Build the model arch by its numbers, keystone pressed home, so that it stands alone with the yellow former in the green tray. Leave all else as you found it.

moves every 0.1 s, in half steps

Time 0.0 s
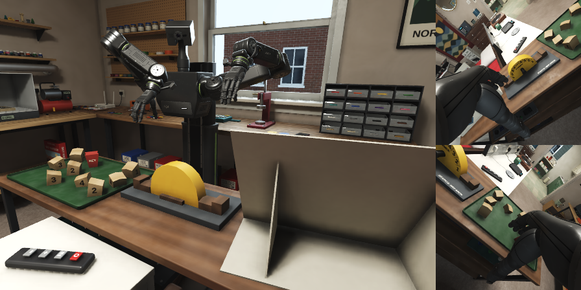C515 R428542502500600500452500412081t513490603i518589604m503590605r489590602l476588586e380464556 L510519466500600500547500588081t513510603i518411604m503411605r489410602l476412586e569487543

R499498502 L498498504
hold
Ri501500500r500491501l500498501
R498500504m501500500r500464495l502480506
Ri502500500m502500500r502447472l505455497
Rr502458456l506449473
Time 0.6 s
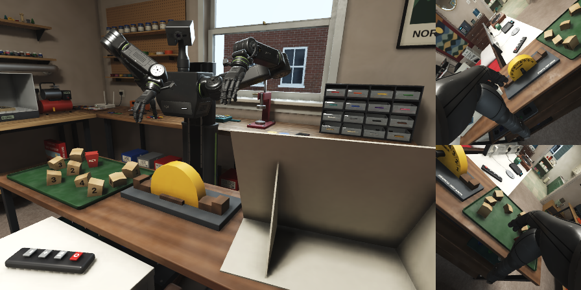C515 R428542502500600500452500412081t513490603i519589604m504590605r490551595l479564591e380464556 L510519466500600500547500588081t513510603i518411604m503411605r489410602l476412586e569487543

Rr502482464l503470461
Rl501491470
Rl500500489
Rr500501496l501500496
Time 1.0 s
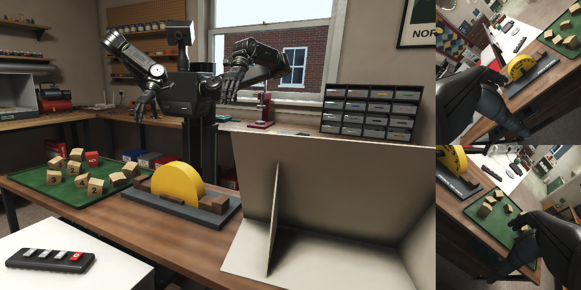C515 R428543502500600500452500412081t513489603i520589604m505590605r491533559l482532553e379464556 L510519466500600500547500588081t513510603i518411604m503411605r489410602l476412586e569487543

R501494503 L499492502
R501480503r500500498e503482499 L499480502e501482498
R501460503e500464500 L499460502e500464500
R498442504e499448502 L500444504e501450498
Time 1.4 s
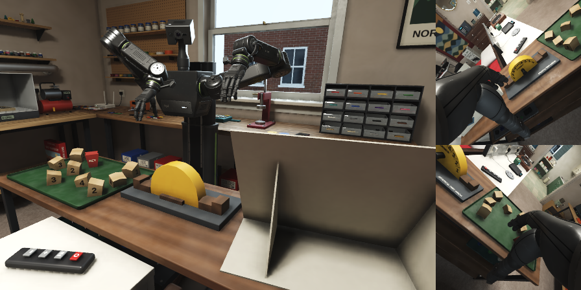C515 R428540502500600500452500412081t513489603i520589604m505590605r492534556l482532551e380462556 L510517466500600500547500588081t513510603i518411604m503411605r489410602l476412586e569484543

R498434504e498442504 L500434504e499446497
R498438504e500444500 L498438504e501446498
R499444502e501446498 L498444504e501446498
R499456502e503450493 L499456502e500446500
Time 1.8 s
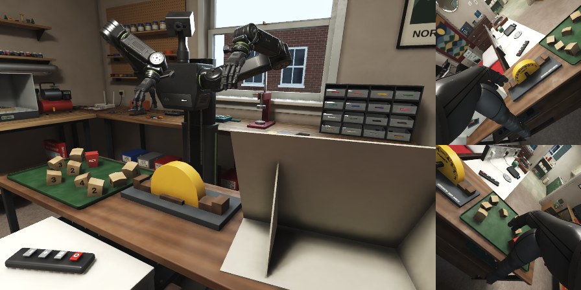C515 R428530502500600500452500412081t513489603i520589604m505590605r492533556l482532551e379452556 L510507466500600500547500588081t513510603i518411604m503411605r489410602l476412586e569475542

L499472502
hold
hold
hold
hold
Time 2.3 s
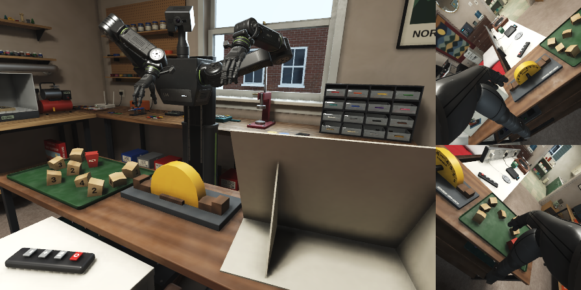C515 R428527502500600500452500412081t513489603i520589604m505590605r492533556l482532551e380448556 L510504466500600500547500588081t513510603i518411604m503411605r489410602l476412586e569471543

B502505502
B505513506
B509522509
L506502496 B512531513
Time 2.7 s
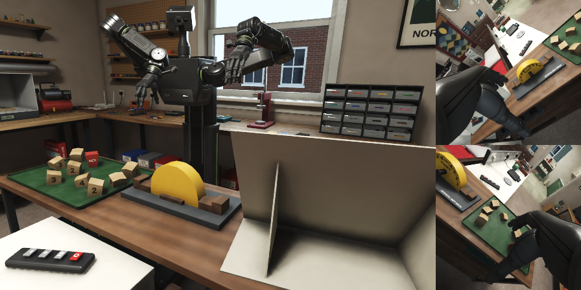C515 R432526498500600500454500411081t513489603i520589604m505590605r492533556l482532551e384448550 L515503463500600500546500589081t513510603i518411604m503411605r489410602l476412586e573471540

B515539517
B518546520
B520551521
B521555523
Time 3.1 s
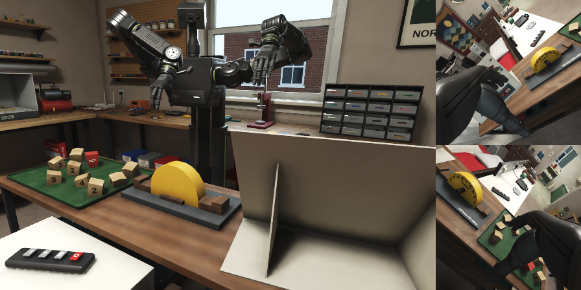C515 R452527480500600500459500409081t513489603i520589604m505590605r492533556l482532551e400448530 L537503450500600500541500591081t513510603i518411604m503411605r489410602l476412586e590471531

B521558524
B522559525
B522558525
B521555524
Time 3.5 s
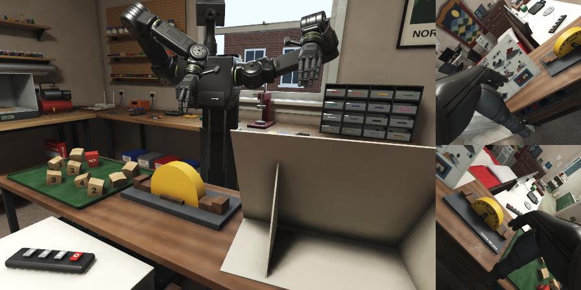C515 R480527459500600500466500406081t513489603i520589604m505590605r492533556l482532551e424448506 L566503436500600500534500594081t513510603i518411604m503411605r489410602l476412586e613471521

B519552522
B518547520
B516541517
B513533514
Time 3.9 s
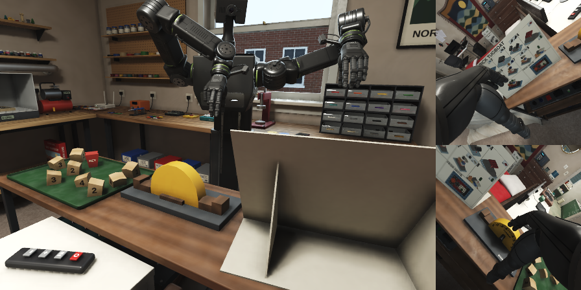C515 R503527444500600500472500404081t513489603i520589604m505590605r492533556l482532551e444448487 L591503426500600500528500596081t513510603i518411604m503411605r489410602l476412586e632471514

B510525510
B506516507
B503507503
hold
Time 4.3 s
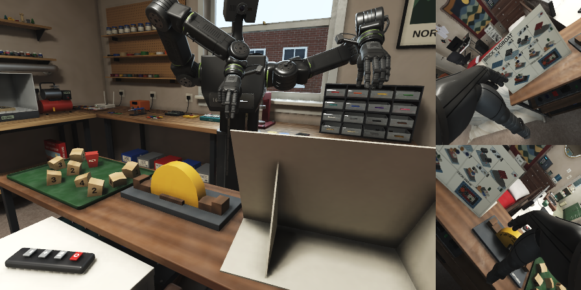C515 R512527439500600500474500403081t513489603i520589604m505590605r492533556l482532551e452448481 L600504423500600500526500597081t513510603i518411604m503411605r489410602l476412586e640471511

hold
hold
hold
hold
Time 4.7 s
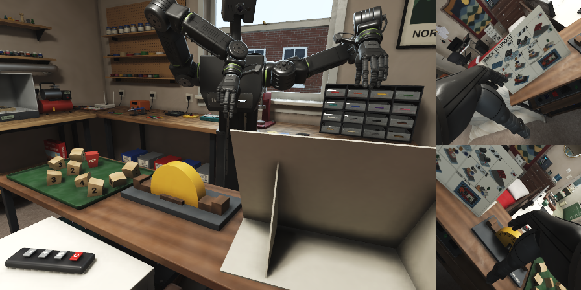C515 R511527439500600500474500404081t513489603i520589604m505590605r492533556l482532551e452448481 L599503423500600500526500597081t513510603i518411604m503411605r489410602l476412586e639471511

hold
hold
hold
hold
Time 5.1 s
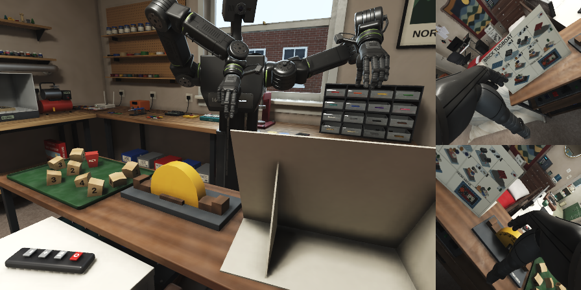C515 R511527439500600500474500403081t513489603i520589604m505590605r492533556l482532551e452448481 L599503423500600500526500597081t513510603i518411604m503411605r489410602l476412586e639471511

hold
hold
R498500504502502496500
R499504511507508490500e495500502
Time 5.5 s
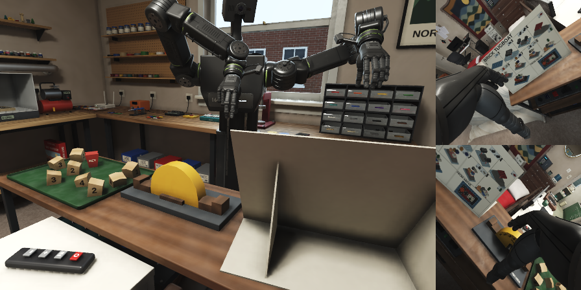C515 R511527439500600500474500404081t513489603i520589604m505590605r492533556l482532551e452448480 L600503423500600500526500597081t513510603i518411604m503411605r489410602l476412586e639471511

R499508520516520477500e488500503
R504512529525534461500e480498506
R509512537535550446500e469498509
R517508544545568430500e460500514
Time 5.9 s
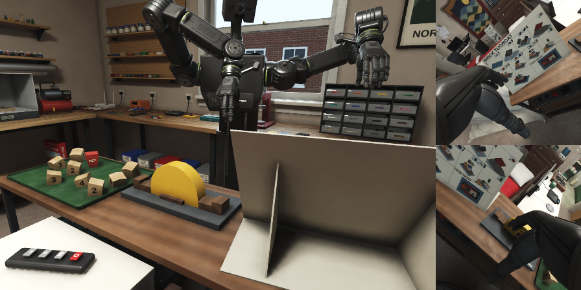C515 R513529443520597511460518410081t513489603i520589604m505590605r492533556l482532551e449448481 L600503423500600500526500597081t513510603i518411604m503411605r489410602l476412586e639471511

R525496545554588415500e449502518
R533478538562608403500e441502521
R538456523572626393500e434504526
R534434499582644384500e428506530
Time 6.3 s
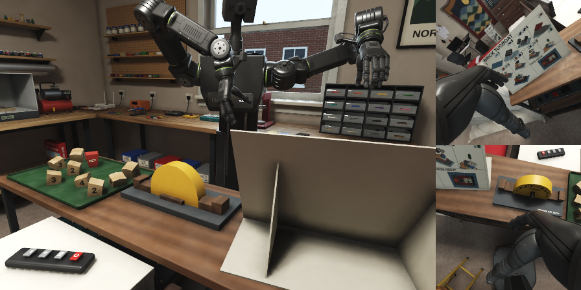C515 R520526449572568512443568453081t513489603i520589604m505590605r492533556l482532551e440448485 L600503423500600500526500597081t513510603i518411604m503411605r489410602l476412586e639471511

R521412470592660378500e424510534
R495396436602672371500e419514539
R457392404611682367500e417520542
R413400381616686361500e417524547
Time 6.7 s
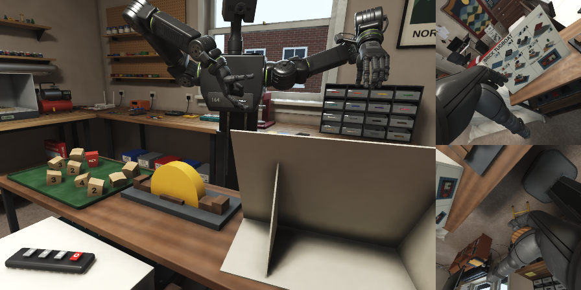C515 R522509439586515451503594534081t513489603i520589604m505590605r492533556l482532551e428449491 L600503423500600500526500597081t513510603i518411604m503411605r489410602l476412586e639471511

R366422373620688356500
R325452380620688353500
R293486400617684354500
R277522433609680357500
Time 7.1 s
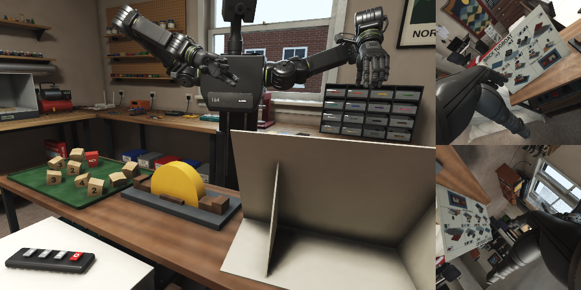C515 R495499418513526404596523519081t513489603i520589604m505590605r492533556l482532551e415454500 L600503423500600500526500597081t513510603i518411604m503411605r489410602l476412586e639471511

R276554472601674364500e440532555
R289576509591666375500e448530553
R314588541582656389500e454528549
R343592564574644402500e460528545
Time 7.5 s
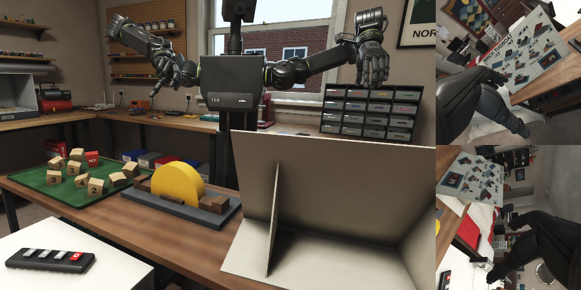C515 R459511417475579444564470429081t513489603i520589604m505590605r492533556l482532551e405459509 L599503423500600500526500597081t513510603i518411604m503411605r489410602l476412586e639471511

R373588579566628419500
R405578583558610435500
R431562578548590450500
R454546564537568465500
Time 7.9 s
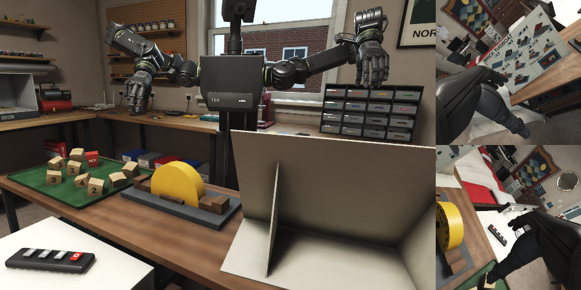C515 R442525431491599488495487401081t513489603i520589604m505590605r492533556l482532551e400464515 L599503423500600500526500597081t513510603i518411604m503411605r489410602l476412586e639471511

R471530546527546477500
R484516528514526489500
hold
R497502505503504499500
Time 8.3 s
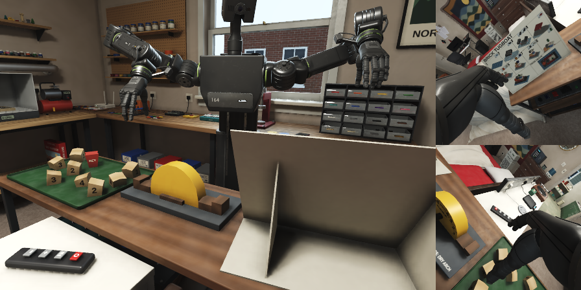C515 R439529437500600500474500403081t513489603i520589604m505590605r492533556l482532551e399465517 L599503423500600500526500597081t513510603i518411604m503411605r489410602l476412586e639471511

hold
hold
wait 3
R500498504
hold
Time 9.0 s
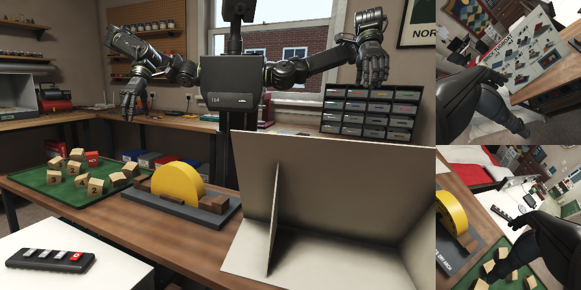C515 R438529437500600500474500403081t513489603i520589604m505590605r492533556l482532551e399465517 L599503423500600500526500597081t513510603i518411604m503411605r489410602l476412586e639471511

hold
hold
R492510512499488502500t500501500i500497501m500499500
R484522519499474502500t500506501i500491501m500493500e472544531
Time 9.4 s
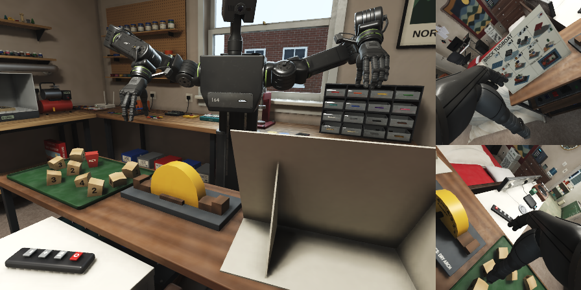C515 R438530438499600500477500403081t513490603i520587605m505589605r492533556l482532551e398466518 L600503423500600500526500597081t513510603i518411604m503411605r489410602l476412586e639471511

R479532525500462504500t500509501i500488501m500488500e463566540
R479538525500454504500t500508501i500495500m500489500e462578542
R480540524499452506500t500506500i500496500m500495500e467578542
R481542522499450506500t500502500i500500499m500499500e475574539
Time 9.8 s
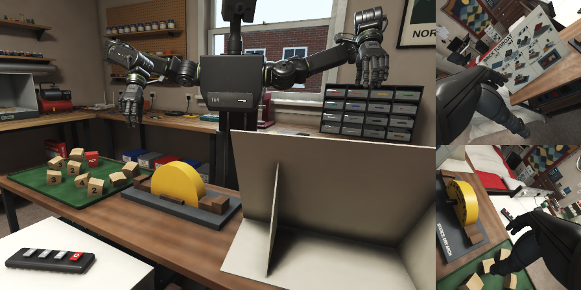C515 R435536441497600500502500400065t513500604i520577606m505577605r492533556l482532551e392477524 L599503423500600500526500597081t513510603i518411604m503411605r489410602l476412586e639471511

R481542522499450506500t500512501i500494500m500495500r500501499l500501499e478570541
R481542522499450506500t500502500i500499500m500499500e484558537
R482542523497450505500e490540535
R482542523497450505500e493532528
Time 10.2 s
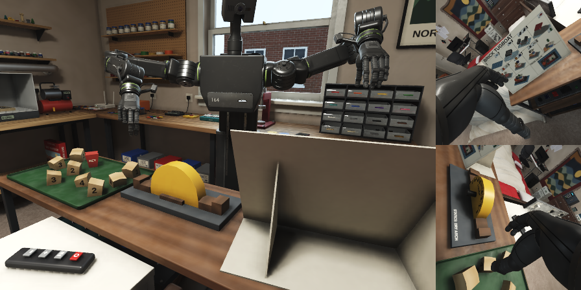C515 R432543445493600498530500405060t513503605i520575605m505576605r492534555l482533550e390487530 L599503423500600500526500597081t513510603i518411604m503411605r489410602l476412586e639471511

R482542523497450505500r500500501e494526526
R482542520497450505500e495524524
R483542521497450505500e497526516
R483542521496448505500
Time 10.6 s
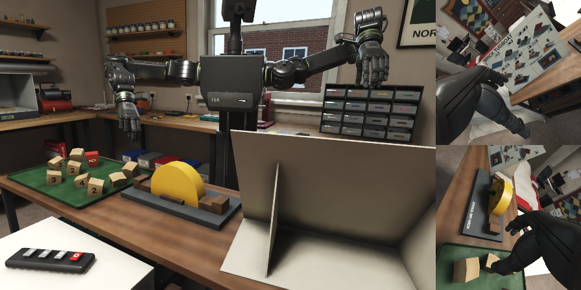C515 R429550448492599495556500417061t513503604i520576605m505576605r492534556l482533550e389491534 L599503423500600500526500597081t513510603i518411604m503411605r489410602l476412586e639471511

R483540521496448505500l500499500
R482542523496450505500
R483542521496450505500
R483542521496450503500
